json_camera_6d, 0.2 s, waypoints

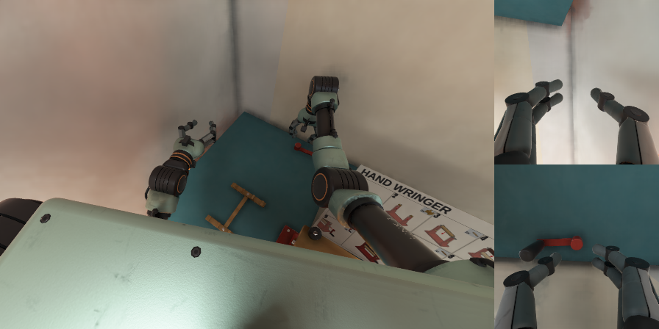R 233 -120 751, 0 49 87, -89 -41 22, 46, tips 0 -32 146, 12 31 147, -12 31 147. L -151 -132 604, 21 -75 63, -97 -23 5, 42, tips 0 30 145, 12 -29 146, -12 -29 147. Base. Camera 692, 0 -49 -87
{"right": {"position": [0.233, -0.120, 0.751], "rotation": [-0.463, 0.773, -0.434, -0.886, -0.405, 0.225], "gripper": 0.046, "thumb": [0.000, -0.032, 0.146], "index": [0.012, 0.031, 0.147], "middle": [-0.012, 0.031, 0.147]}, "left": {"position": [-0.151, -0.132, 0.604], "rotation": [-0.106, 0.627, 0.772, -0.972, -0.228, 0.051], "gripper": 0.042, "thumb": [0.000, 0.030, 0.145], "index": [0.012, -0.029, 0.146], "middle": [-0.012, -0.029, 0.147]}, "base": [0.000, 0.000, 0.000]}

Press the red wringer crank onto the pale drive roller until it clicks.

{"right": {"position": [0.233, -0.120, 0.751], "rotation": [-0.462, 0.778, -0.425, -0.887, -0.409, 0.215], "gripper": 0.046, "thumb": [0.000, -0.032, 0.146], "index": [0.012, 0.031, 0.147], "middle": [-0.012, 0.031, 0.147]}, "left": {"position": [-0.151, -0.132, 0.604], "rotation": [-0.095, 0.628, 0.772, -0.973, -0.224, 0.062], "gripper": 0.042, "thumb": [0.000, 0.031, 0.145], "index": [0.012, -0.029, 0.146], "middle": [-0.012, -0.029, 0.147]}, "base": [0.000, 0.000, 0.000]}
